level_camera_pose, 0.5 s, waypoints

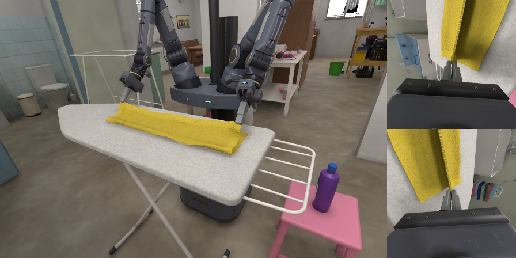R -345 282 886, -39 69 -61, -37 -73 -58, 3. L 129 281 585, -39 69 -61, 37 73 58, 2. Camera 1228, -3 46 89, 100 7 0
R414570471461569439463427442003 L532570396461569439537573558002

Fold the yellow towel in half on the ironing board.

R419578480458562434467421448000 L538578406458562434533579552000
